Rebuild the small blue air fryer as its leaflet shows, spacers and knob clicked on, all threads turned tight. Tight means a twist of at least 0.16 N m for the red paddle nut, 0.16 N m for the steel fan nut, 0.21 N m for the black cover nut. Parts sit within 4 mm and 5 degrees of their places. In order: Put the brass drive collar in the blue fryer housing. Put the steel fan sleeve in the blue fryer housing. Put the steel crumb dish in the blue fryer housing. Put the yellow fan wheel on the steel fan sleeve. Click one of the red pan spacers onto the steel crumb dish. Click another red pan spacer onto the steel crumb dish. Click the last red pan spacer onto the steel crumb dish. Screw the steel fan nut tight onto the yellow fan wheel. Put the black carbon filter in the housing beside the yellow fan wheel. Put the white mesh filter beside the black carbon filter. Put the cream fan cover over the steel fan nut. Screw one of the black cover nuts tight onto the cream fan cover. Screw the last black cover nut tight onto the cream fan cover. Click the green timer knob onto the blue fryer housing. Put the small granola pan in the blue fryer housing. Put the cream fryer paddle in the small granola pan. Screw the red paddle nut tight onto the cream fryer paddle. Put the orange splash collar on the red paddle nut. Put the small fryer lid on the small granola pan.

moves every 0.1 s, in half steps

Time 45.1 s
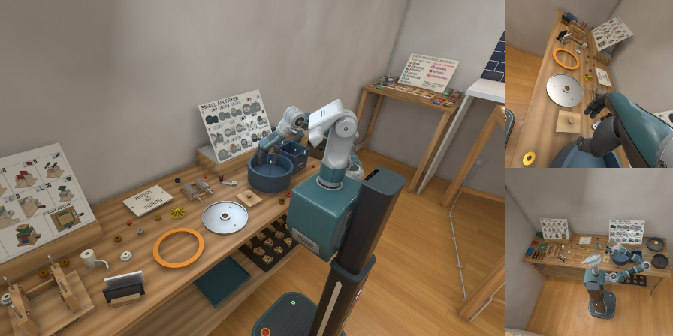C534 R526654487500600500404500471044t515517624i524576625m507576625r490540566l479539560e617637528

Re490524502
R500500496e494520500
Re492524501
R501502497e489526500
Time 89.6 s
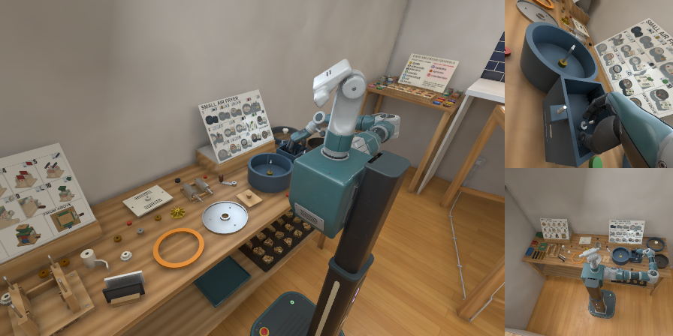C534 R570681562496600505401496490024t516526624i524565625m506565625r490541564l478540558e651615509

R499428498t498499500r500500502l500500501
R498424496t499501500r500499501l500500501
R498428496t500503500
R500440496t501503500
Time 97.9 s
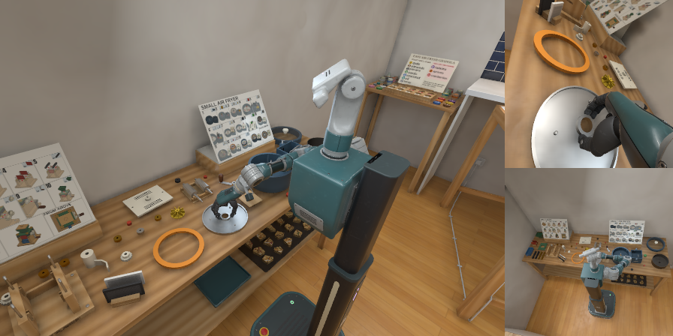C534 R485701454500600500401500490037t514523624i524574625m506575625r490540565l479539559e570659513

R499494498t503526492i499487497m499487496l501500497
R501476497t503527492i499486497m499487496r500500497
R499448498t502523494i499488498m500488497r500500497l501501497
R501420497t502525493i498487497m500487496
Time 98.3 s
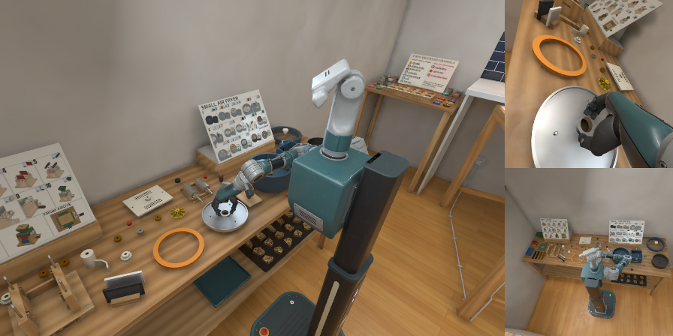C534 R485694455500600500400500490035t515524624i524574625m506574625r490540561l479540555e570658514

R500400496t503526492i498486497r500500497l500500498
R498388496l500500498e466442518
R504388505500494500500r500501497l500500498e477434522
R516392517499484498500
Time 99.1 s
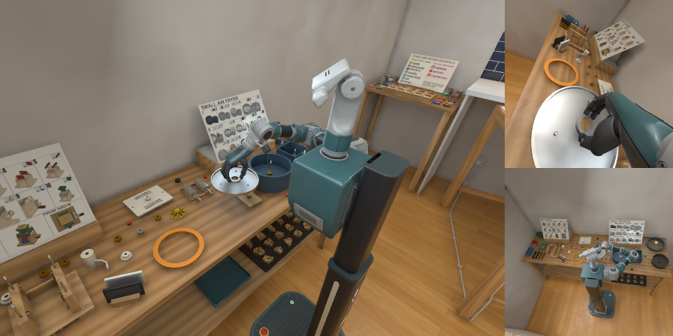C534 R496659469500600500407500464035t515524624i524574625m505574625r490541556l478541551e577637525

R555492577500462500500r500502499l500501499
R552498574500462500500
R550498570499462498500
R550500570499462498500
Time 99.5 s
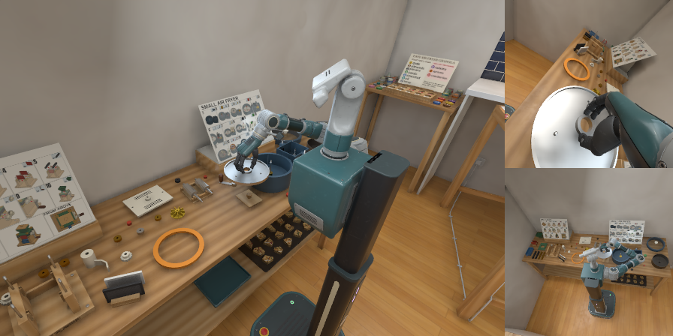C534 R507659485500600499420500440035t515524624i524573625m505574625r490543556l478542551e596635528

R551500572500462500500
R553500573502462499500
R554498575502462499500
R558498578501462497500
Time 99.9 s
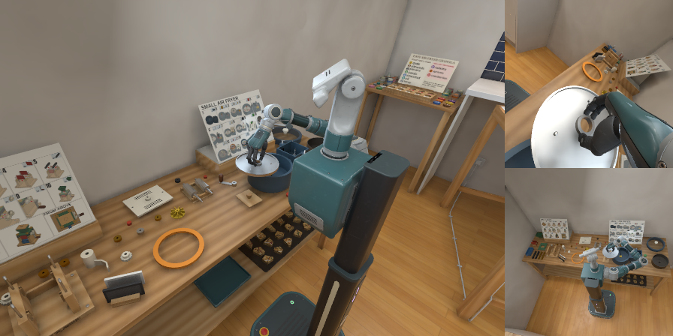C534 R519659501500600499439499420035t515524624i524573625m505574625r490543556l478542551e606634527

R561502581501462497500
R562504585502466499500e527488498
R558508580502472499500e527488498
R552514570501482497500e523490497
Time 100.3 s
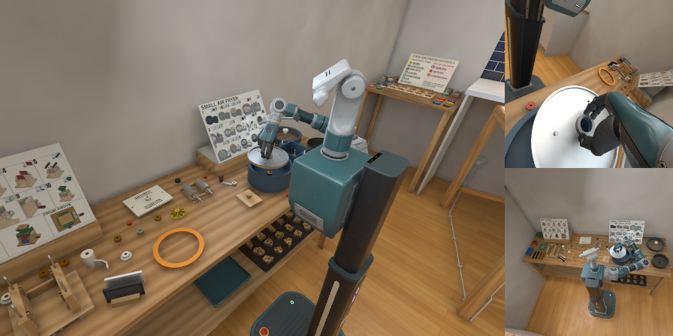C534 R531661519500600499459499409035t515524624i524573625m505574625r490543556l478542551e613632527

R537524548501490497500
R519530525
R507524508
R502510499
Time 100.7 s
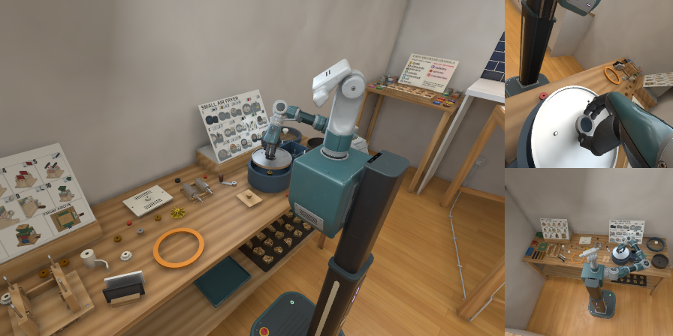C534 R535666524501600499461500408035t515524624i524573625m505574625r490543556l478542551e616632526

R499500498
hold
hold
R500516500
R500534504
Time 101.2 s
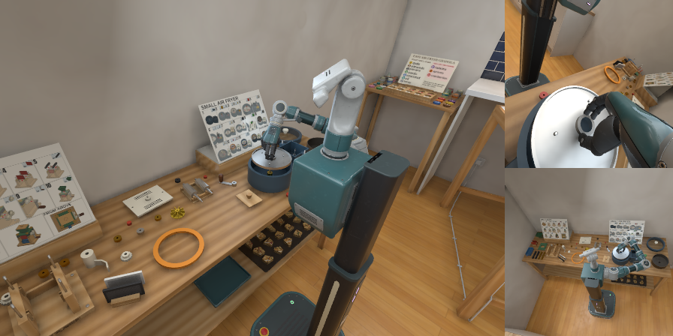C534 R535667524501600499461500408035t515524624i524573625m505574625r490543556l478542550e616633526

R499552503498502501500
R499560498
R501560497t502526492i497485497m501487497
R501552497
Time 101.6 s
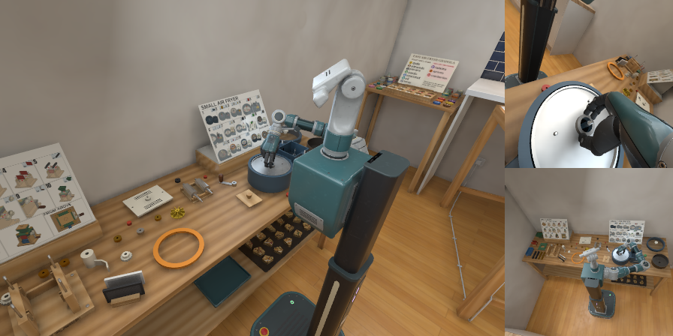C534 R535680525501600498460499408035t515524624i524573625m506574625r490543556l478542550e616637524

R498538496
R498526496
R498512496
hold
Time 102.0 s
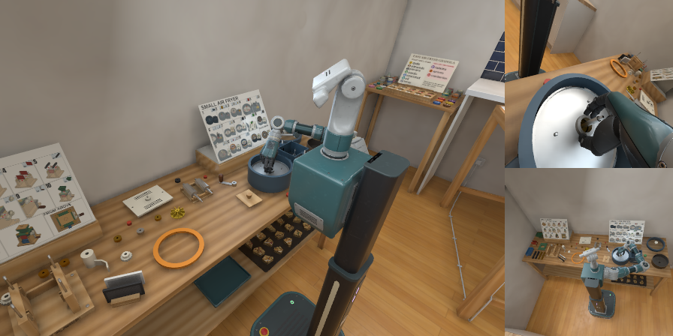C534 R535686525501600498460499408035t514524624i524573625m506574625r490543556l478542550e616639524

hold
R501496497
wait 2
R501500497501500502500
R500504496502500506500
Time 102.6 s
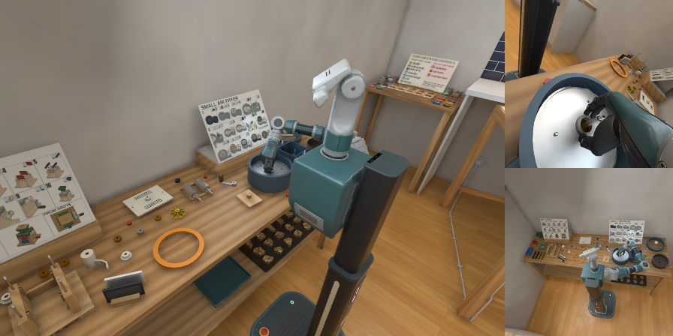C534 R535686525500600499460499408035t514524624i524573625m506574625r490543556l478542550e617639524

R502508495
R503508497502502504500
R501510497
R499510498
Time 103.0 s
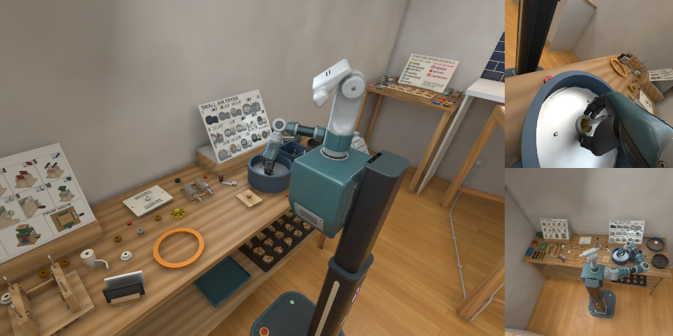C534 R535689525498600499460499408035t514524624i524573625m506574625r490543556l478542550e618640523

R499510498
R499508498
R500506496
hold
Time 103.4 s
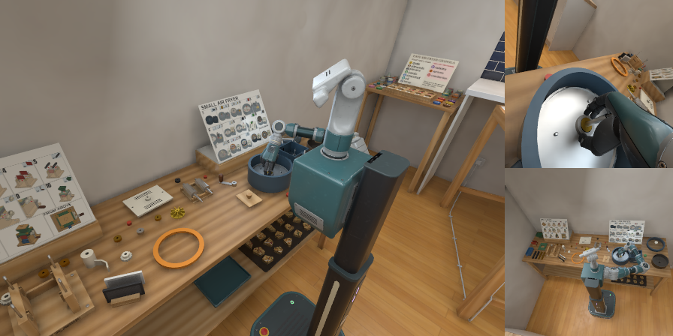C534 R535691525498600499460498409035t514524624i524573625m506574625r490543556l478542551e618641523

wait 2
R501500497t501514497i499493499m500493498
Rt501500500i500499500m500499500
Rt500499500i500501500m500501500
Rt500499500i500502500m500502500
Rt500499500i500502500m500502500
Rt500498500i500503500m500503500
R499500498t501491500i500506500m500506500r500499504l500499503
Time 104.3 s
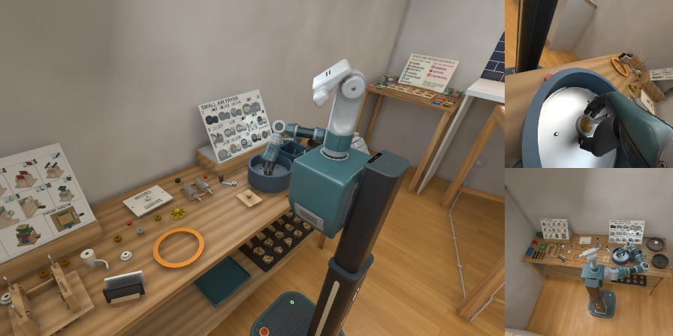C534 R535691525498600499460499408041t514521624i524577626m506578626r490543556l478542551e618641523

Rt501489500i500505500m500505500
Rt501489500i500502500m500501500r500498507l501498506
Rt501493500r500500504l501499503
R501490497t501496500r500501503
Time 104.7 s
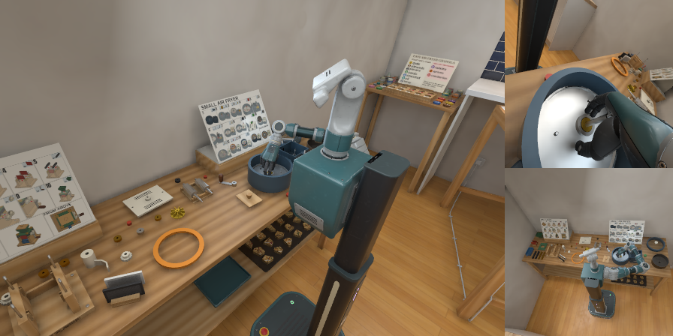C534 R535691525498600499460499408056t515510624i524581626m506580626r490541562l479540556e618641523

R501474497r500500502l500500502
R499450498t500502501l500500503e500480506
R498428496t500504501l500500502e499472509
R500414496t500504500r500500502l500500502
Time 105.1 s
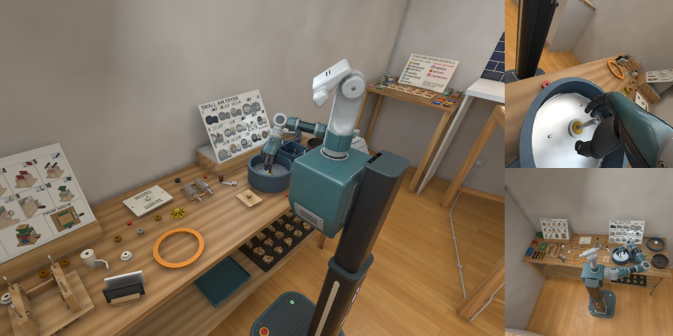C534 R535679525498600500460499409054t515512625i524580626m506580626r490541564l478540558e619637524

R500408496r500499502
R501414497
R501428497
R500450496
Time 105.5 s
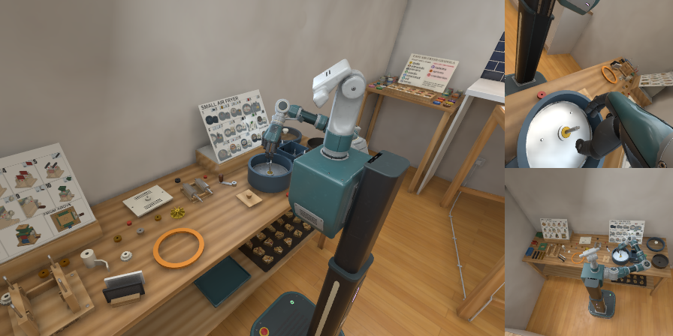C534 R535663525498600500460499409052t516513624i524580626m506580626r490540566l478540559e618632525

hold
R498494496
hold
hold
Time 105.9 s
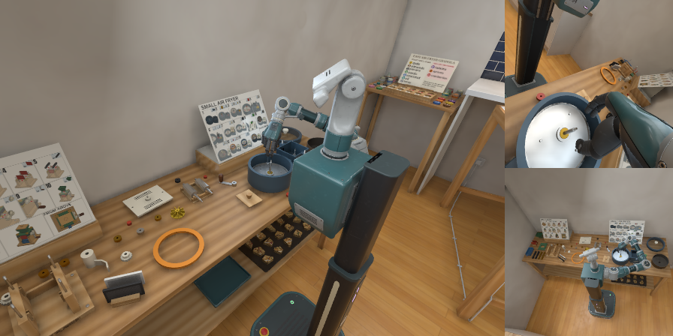C534 R535661525498600500460499409052t516513624i524580626m506580626r490540566l478540559e617631526

R481500484500502500500t499495500i500505500m500506500
R457500468500504500500t499490500i500510500m500510500
R431498452500506500500
R417498445500510500500t500494500e439508510
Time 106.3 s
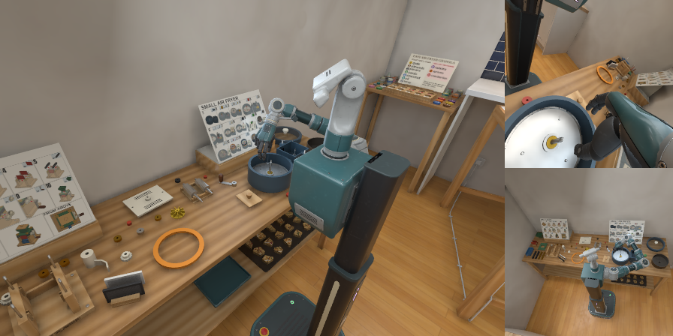C534 R525661518498600499456499410070t514505624i524589626m506589626r490540566l478540559e611633527

R410498437500512500500e434508507
R409498435500514500500e426510504
R408498434500514500500e425510500
R409500435500516500500
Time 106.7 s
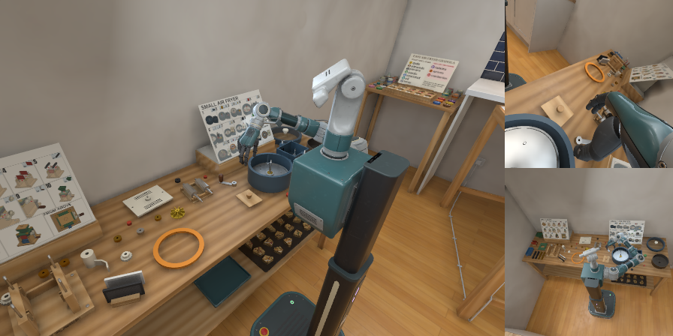C534 R505661505499600499448499415072t515503624i524590626m506590626r490540566l478540559e595635528

R407498436500518500500
R407498436500518500500
R407498436501518502500
R406500434501520502500
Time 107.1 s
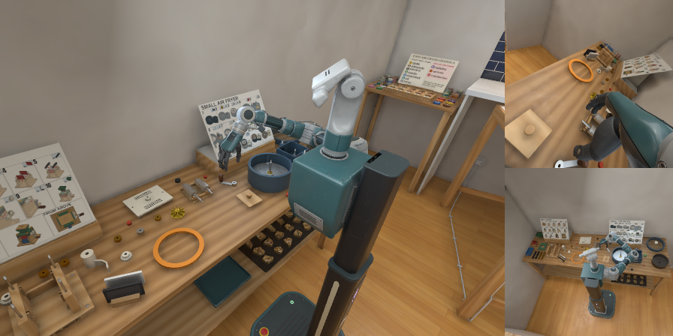C534 R486661492499600500437499422072t515503624i524590626m506590626r490540566l478540559e577636526

R406498434501520502500e420494478
R407498436500520500500e419490475
R408498438500520500500e418490468
R407500436500520500500e418490462
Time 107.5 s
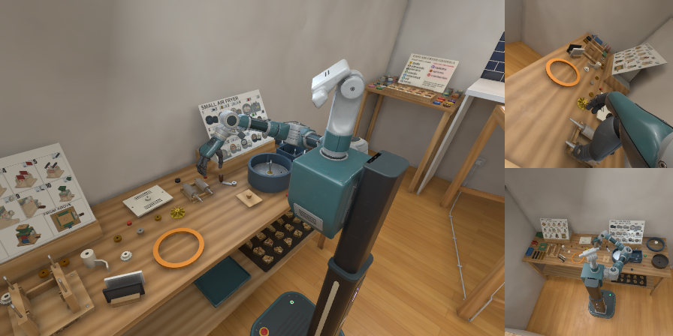C534 R466661479500600499426500432072t515503624i524590626m506590626r490540566l478540559e559634520

R407500436501518502500
R407502436501518502500
R407506436501518502500
R410514437500516500500
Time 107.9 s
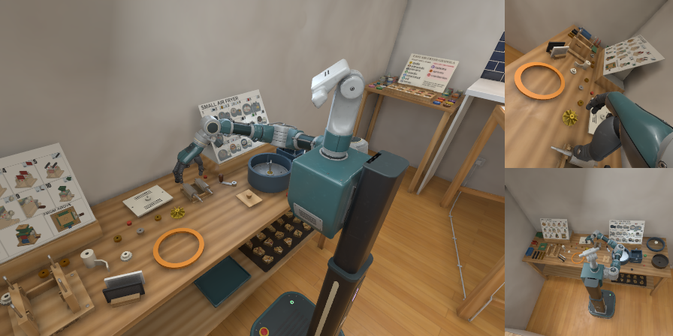C534 R446662466500600500418500442072t515503624i524590626m506590626r490540566l478540559e542632509

R417536443500514500500
R428558451501514502500e447502444
R452582468501514502500e472498468
R477596486501512502500e491496489
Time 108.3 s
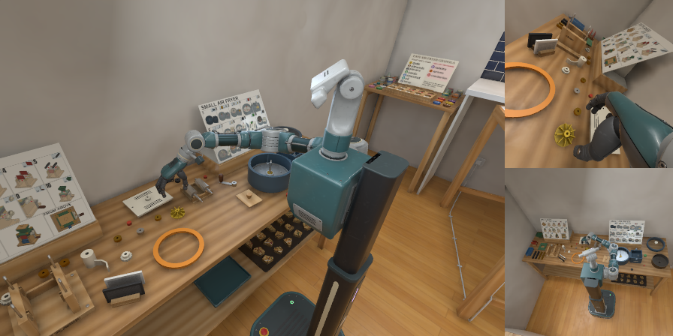C534 R433676457501600500413500450072t515503624i524590626m506590626r490540566l478540559e530631498

R495596498e498508494
R502582504e502522495
R503562501e503528492
R503544501
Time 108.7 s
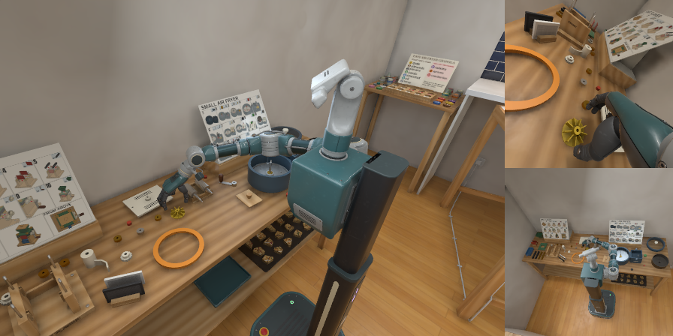C534 R433691457500600499412500452072t515503624i524590626m506590626r490540566l478540559e530635497

R502524499
hold
hold
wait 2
R504516500501502502500
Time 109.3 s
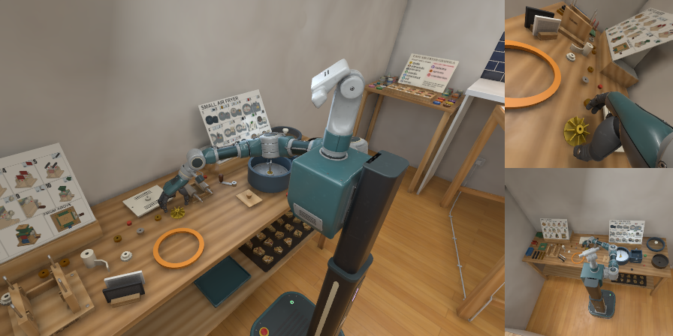C534 R433693457500600499412500452072t515503624i524590626m506590626r490540566l478540559e530636496

R510534503
R510540503500502500500
R504530500
R501516497
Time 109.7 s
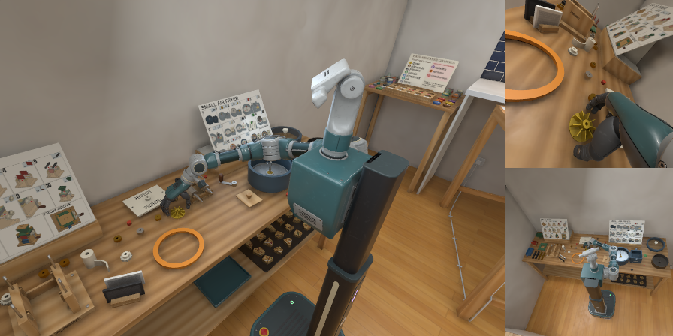C534 R434700458500600499412499453072t515503624i524590626m506590626r490540566l478540559e532640496

hold
R501498497
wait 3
Rt500506500i500496500m500495500
hold
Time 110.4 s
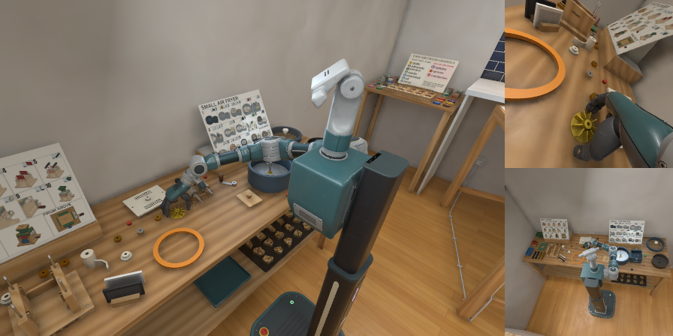C534 R434701458500600499412499453070t515504624i524590626m506589626r490540566l478540559e532641496

Rm500495500
Rt500505500i500496500m500495500
Rt500505500i500496500m500495500
Ri500496500m500495500
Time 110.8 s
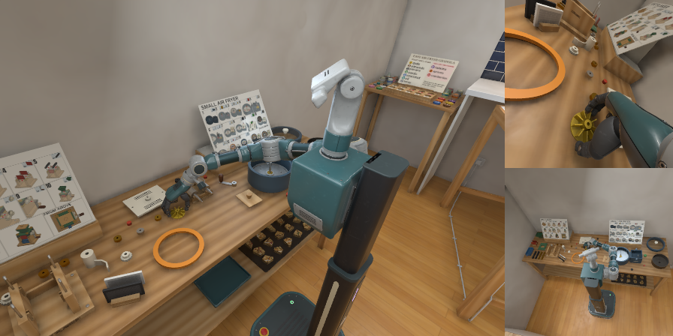C534 R434701458500600499412499453057t515511624i524584626m506582626r490540566l478540559e532641496

Rt500504500i500496500m500494500
Rt500504500i500495500m500494500
Rt500504500i500495500m500494500
Rt500504500i500495500m500494500
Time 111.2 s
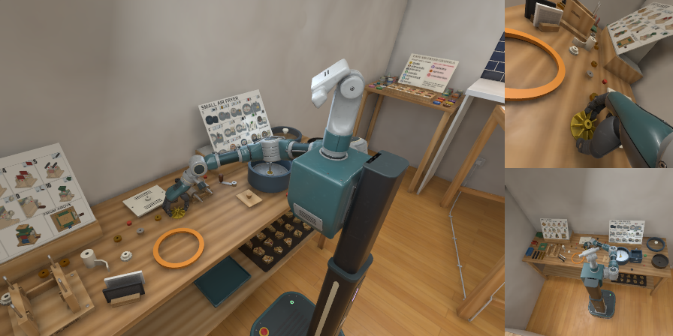C534 R434701458500600499412499453046t515516624i524579626m506575626r490540566l478540559e532641496

Rt500504500i500494500m500494500
Rt500504500i500494500m500494500
Rt500504500i500494500m500494500
Rt500504500i500494500m500494500
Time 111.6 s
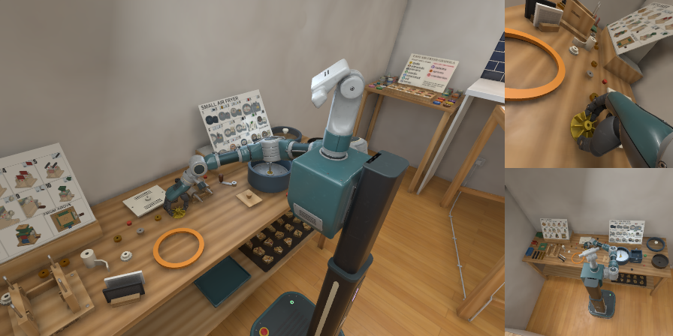C534 R434701458500600499412499453035t515520624i524572626m506568626r490540566l478540559e532641496

Rt500504500i500494500m500494500
Rt500505500i500494500m500499499
Rt500505500i500493500m500500499
Rt500506499i500499499
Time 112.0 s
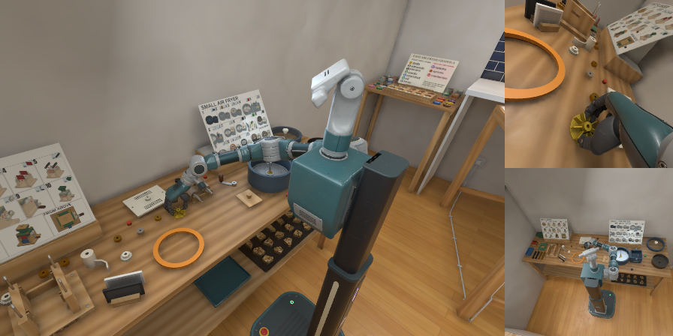C534 R434701458500600499412499453029t515522625i524566626m506566626r490540566l478540559e532641496

Rt500507499
hold
Rt500506500
Rt500506500i500499500
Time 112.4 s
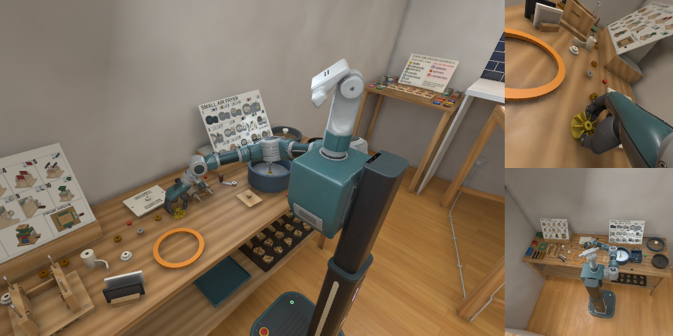C534 R434701458500600500412499453028t515525625i524568625m506567626r490540566l478540559e532641496

Rt500506500i500499500
Rt500508499
Rt500508499i500499500
Rt500508499m500499500
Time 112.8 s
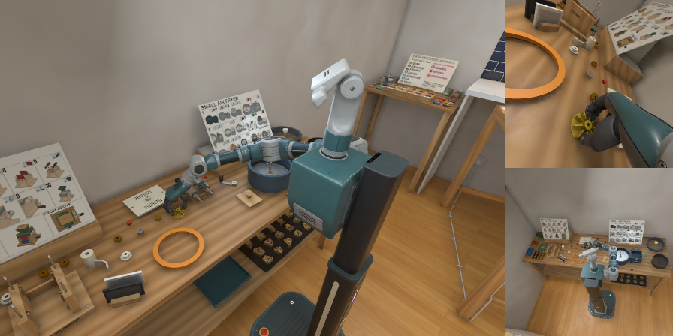C534 R434701458500600500412499453027t515527625i524569626m506568626r490540566l478540559e532641496

Rt500508499
Rt500509499m500498499
hold
Rt500509499
Rt500510499m500498499
